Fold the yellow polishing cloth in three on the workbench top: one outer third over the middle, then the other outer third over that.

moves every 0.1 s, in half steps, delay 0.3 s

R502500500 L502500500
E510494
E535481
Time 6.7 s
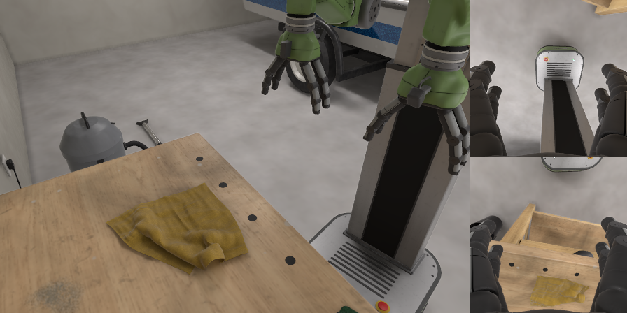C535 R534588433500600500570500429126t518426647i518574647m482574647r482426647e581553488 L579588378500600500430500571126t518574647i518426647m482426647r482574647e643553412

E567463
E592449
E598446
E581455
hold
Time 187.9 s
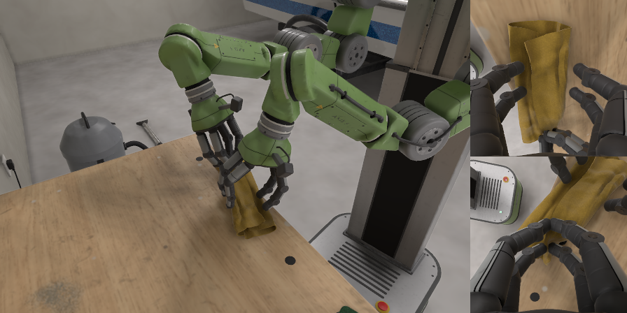C535 R497612401535591476445499416000t518498647i518507648m482505648r482490647e538570458 L505616376468595491409467475060t518538646i518462647m482462646r482538647e591593399

L499502497500494500500
L499502497500492500500
L498502496500492500500
L498502496500492500500
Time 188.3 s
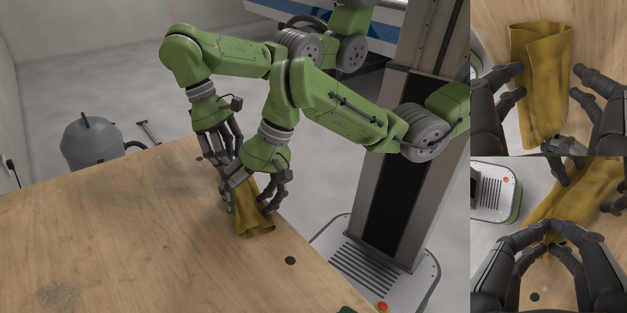C535 R497612401535591476445499416000t518498647i518507648m482505648r482490647e538570458 L504618376469595491409467475059t518538646i518462646m482462646r482538647e591594399

L499502494500490500500
L500502496499490502500
L500502496499490502500
L498502496500490500500
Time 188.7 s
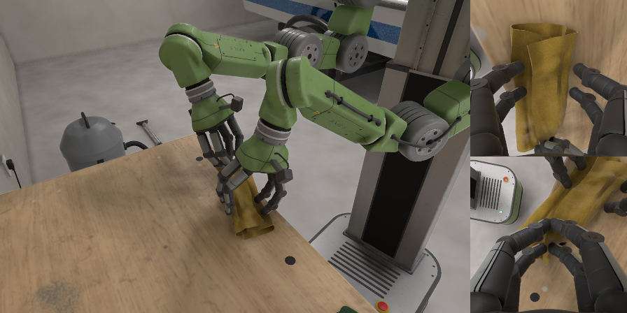C535 R497612401535591476445499416000t518498647i518507648m482505648r482490647e538570458 L504618375469595490410468470059t518538646i518462646m482462646r482538647e590593399

L498502496500492500500i500499500
L499502497
L503502499499498502500m500499501
Li500499501
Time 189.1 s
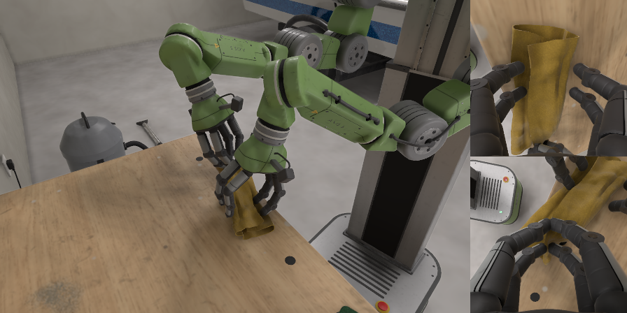C535 R497612401534591476445499416000t518498647i518507648m482505648r482490647e538570458 L503618374470595488413468464059t518538646i518462646m482462646r482538647e589592399

hold
L503502499
R502498501496506507500 Li500498500
R502498501491514511500
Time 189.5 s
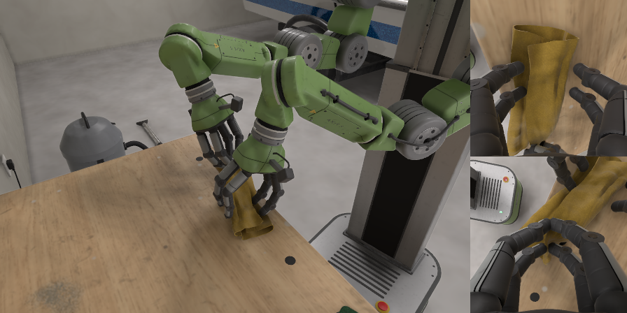C535 R497612401535591476445499416000t518498647i518507648m482505648r482490647e538570458 L503618374470595487414467462059t518538646i518462646m482462647r482537647e589592399

R506498502485518512500
R506498502484520514500
R506498502483520515500
R503498502486518515500 Lm500498500
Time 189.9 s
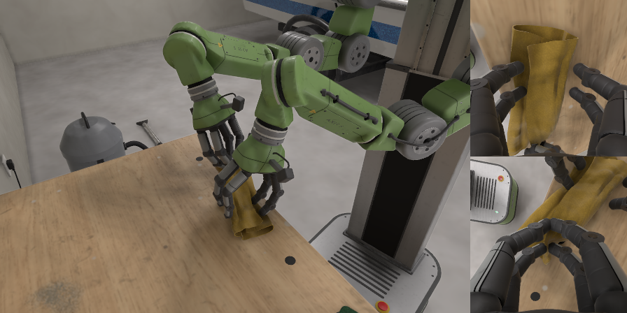C535 R496612401530591472442495419000t518498647i518507648m482505648r482490647e540574460 L502618374470595487413468462060t518538646i518462647m482462647r482538647e589592399

R503498502486518515500
R504498500484518514500
R506500502484520514500
R504500500486520515500
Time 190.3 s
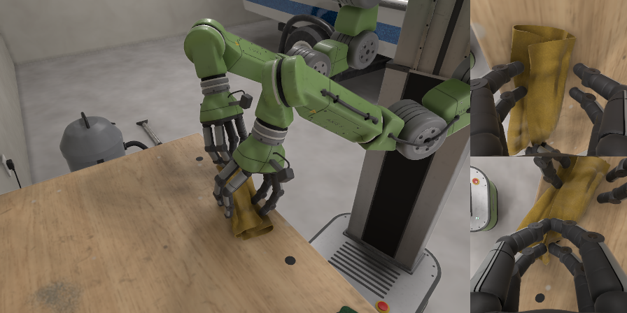C535 R497611401516590459433480429000t518498647i518507648m482505648r482490647e547584465 L503618374470595487414467462060t518538646i518462647m482462647r482538647e589592399

R504500500486518515500
R504498500484518514500
R504498500484518514500
R504500500487516513500e528542515 Lm500498500e500500500
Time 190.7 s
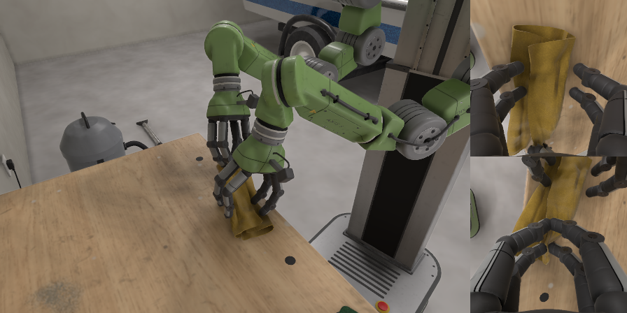C535 R497611401501586449426466442000t518498647i518507648m482505648r482491647e555593470 L502618374470595487414467462060t518538646i518462647m482462647r482538647e589592399

R504500500492510509500
hold
hold
hold
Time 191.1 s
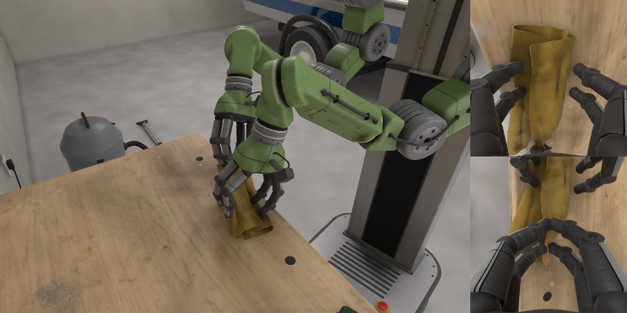C535 R497611401486579441424453455000t518498647i518507648m482505648r482491647e562600474 L503618374470595487414467462060t518538646i518462647m482462647r482538647e589592399

hold
hold
R495498497506498490500 L503502499500498500500
R488498493515494481500 L501502498
R483498489519494474500 L499502497500496500500
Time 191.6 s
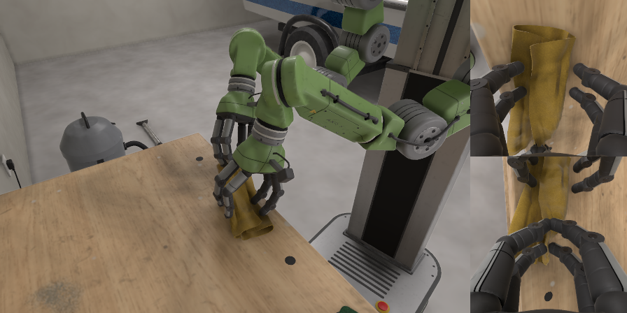C535 R497611401484578440424451457000t518498647i518507648m482505648r482491647e563602475 L503618374470595487414467462060t518538646i518462646m482462646r482538647e589592399

R481500488520494472500 L499502494500496500500
R481498488518494471500 L500502496500494500500
R483498489518492471500 L500502496
R483498489520492472500 L499502497499496502500
